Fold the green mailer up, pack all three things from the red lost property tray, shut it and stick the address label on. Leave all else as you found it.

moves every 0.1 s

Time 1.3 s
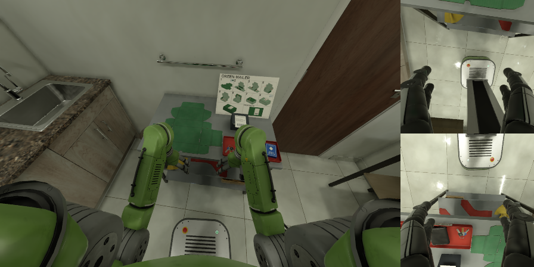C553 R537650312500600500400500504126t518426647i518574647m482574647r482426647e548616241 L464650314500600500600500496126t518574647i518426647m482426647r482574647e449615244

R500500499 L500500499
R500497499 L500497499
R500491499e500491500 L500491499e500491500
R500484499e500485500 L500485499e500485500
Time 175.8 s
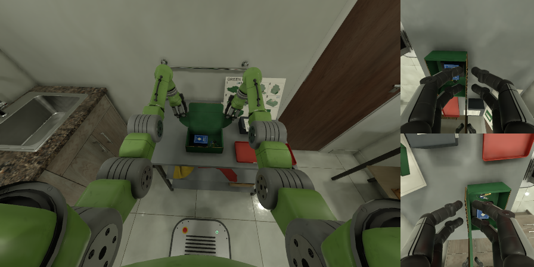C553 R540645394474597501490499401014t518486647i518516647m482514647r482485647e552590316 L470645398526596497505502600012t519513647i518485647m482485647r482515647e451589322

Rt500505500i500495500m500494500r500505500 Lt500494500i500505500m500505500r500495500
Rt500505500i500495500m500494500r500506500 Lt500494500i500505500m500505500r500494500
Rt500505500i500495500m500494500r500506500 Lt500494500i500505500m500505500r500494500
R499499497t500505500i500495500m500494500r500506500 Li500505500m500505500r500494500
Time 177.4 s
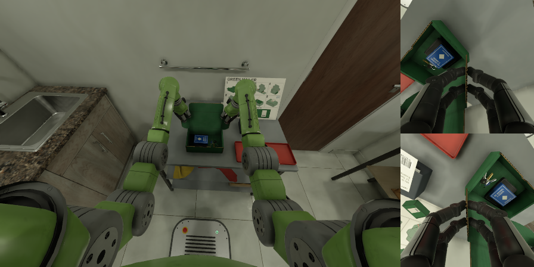C553 R536646388487597522415500448000t518494646i518506646m482506647r482494646e547605300 L473646390515597520422500563000t519504646i518492646m482493646r482505646e455605304

R489499493500532500500 L510499492500466499500
R488499494501532501500 L511499492501467499500
R487500494503532501500 L512499493503467499500
R488501492506530501500 L512501492505468499500
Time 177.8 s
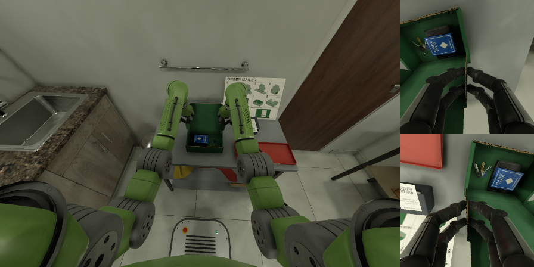C553 R532646386498596528400500491000t519494646i518506646m482506647r482494646e542607295 L477646388505596527402500520000t519504646i518492646m482493646r482505646e459608299

R490503489510526501500 L510502490508471498500
R492509481518517501500 L507508481516481497500
R494514473525508501500 L503513473525491497500
R496520467530502499500 L500519467531497498500
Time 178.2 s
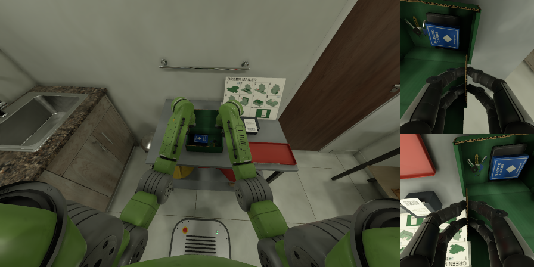C553 R530650379504585552401497512000t518494646i518506646m482506647r482494646e541619278 L479650381500586551400502496000t519504646i518492646m482493646r482505646e460620283

R497524467532500498500 L499523467533499498500
R498528472533499498500 L499528471533501499500
R500530477533499497500 L498530476534502500500
R501532482532499496500 L498532481533502500500
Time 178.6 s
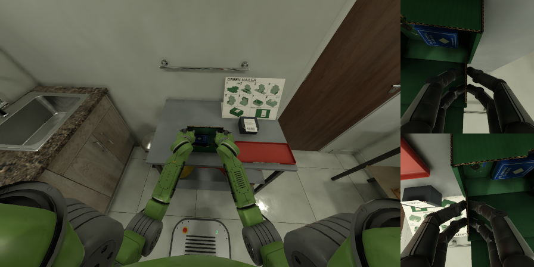C553 R530660370506554584401495510000t518494646i518506646m482506647r482494646e546636248 L478660373501554584400505498000t519504646i518492646m482493646r482505646e452637252

R501531485530498496500 L498532484531501501500
R499525488523498497500 L499525488523502501500
R499514493512498499500 L501514492512502500500t500471480r500462471
R499504497
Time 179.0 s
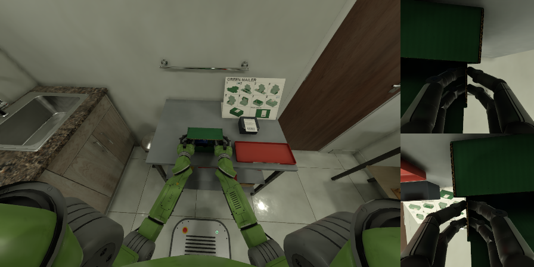C553 R530667367505531595400495507000t518494646i518506646m482506647r482494646e550642234 L478667369502531595400505501000t519504646i518492646m482493646r482505646e446642239

hold
hold
L500500499501501501500
L500500498t500484491i500523487m500523487r500478487
L500500497t500501500i500501500m500501500r500499500
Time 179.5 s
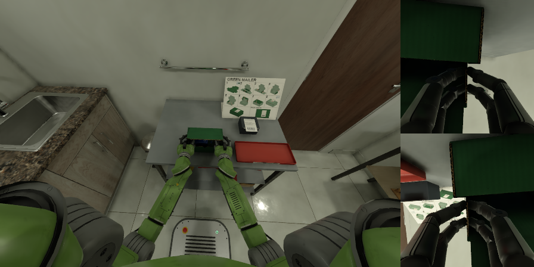C553 R530667366505531595400495507000t518494646i518506646m482506647r482494646e550642234 L478667369503530595400505501000t519504646i518492646m482493646r482505646e446643238

L501500497i500499500m500499500r500501500
Lt500501500i500499500m500499500
L500499493496499501500t500501499i500498499m500498499r500500499
L499497485490499502500t500501499i500498499m500498499r500501499
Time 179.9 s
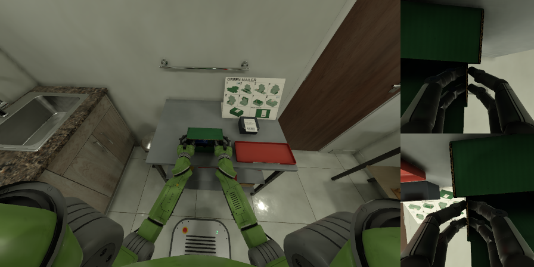C553 R530667366505531595400495507000t518494646i518506646m482506647r482494646e550642234 L478667367502532595400504501002t519508647i518490646m482491646r482509647e446642237

L499496478485498503500t500508499i500492500m500492500r500508499
L499495476483498503500t500516500i500487501m500487501r500515500
L489497477481494502500t500520500i500483501m500483501r500520500
L471499481478486500500t500517500i500482500m500482500r500518500
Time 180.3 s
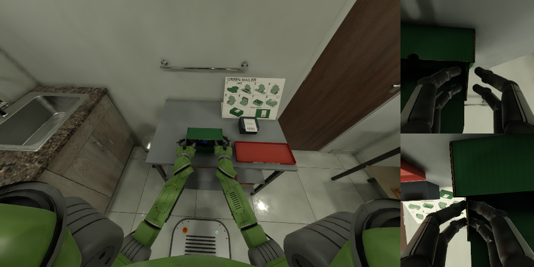C553 R529667367505531595400495507000t518494646i518506646m482506647r482494646e550642234 L477666358497552585400501496030t519524646i518478647m482479647r482522646e445639236

L459500490475485499500i500489500m500488500r500511500
L458497503473495498500
L463494520472506496500t500501500
L469489537473512495500
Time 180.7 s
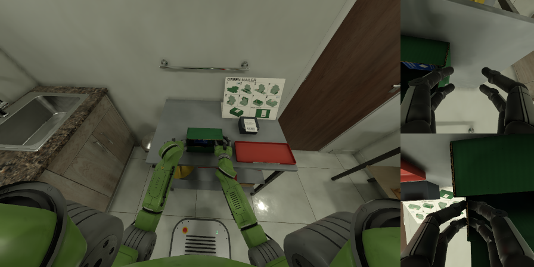C553 R529667367505531595400495507000t518494646i518506646m482506647r482494646e550642234 L461666358493579561401501488050t519533646i518467647m482467647r482533646e450635247

L476485549476514495500
L483484555479514496500
L493486556484510496500
L502492555490505496500
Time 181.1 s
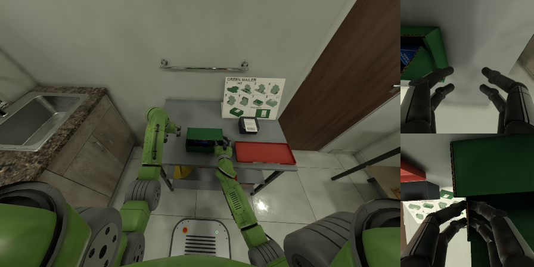C553 R530667366505531595400495507000t518494646i518506646m482506647r482494646e551642234 L454661379508593535400506505050t519533646i518467647m482467647r482533646e449622282

L511497553495502496500
L519501551497501495500
L526502544497501495500
L530503533498502494500
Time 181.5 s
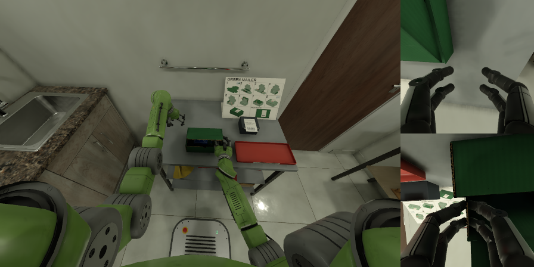C553 R530667366505531595400495507000t518494646i518506646m482506647r482494646e551642233 L461661399515595527401514508050t519533646i518467647m482467647r482533646e450609305

L537505522499502493500
L545508512499502492500
L552511506499502491500
L554514502499502491500
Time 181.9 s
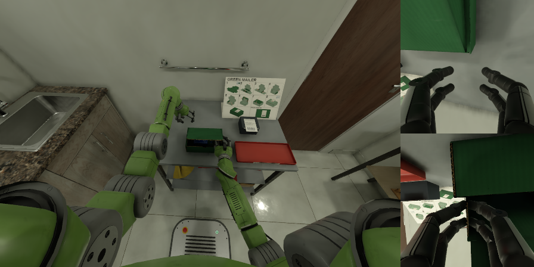C553 R530667366505531595400495507000t518494646i518506646m482506647r482494646e551642233 L478664406526594523404525511050t519533646i518467647m482467647r482533646e455602314

L554516499499501493500
L555517496498501495500
L548520494498500497500
L536526492499500498500
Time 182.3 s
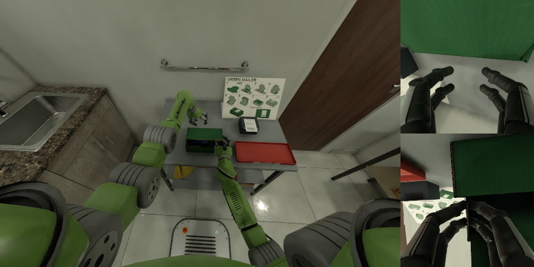C553 R529667366505531595400495507000t518494646i518506646m482506647r482494646e551642233 L499670406534592520406532511050t519533646i518467647m482467647r482533646e463598318

L521525491
L509516490
Rt500528482m500458468r500541468 L502506492
hold
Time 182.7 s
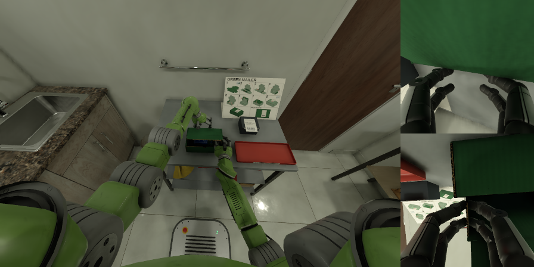C553 R529667366505531595400495507000t518494646i518506646m482506647r482494646e550642233 L504677403535592520406533511050t519533646i518467647m482467647r482533646e466601317

hold
R500500500
hold
R500500499t500515492i500478487m500476486r500523486 Lt500499501i500499500
R500499498t500501500i500499500m500499500r500501500
R500499497t500499500i500501500m500501500r500499500
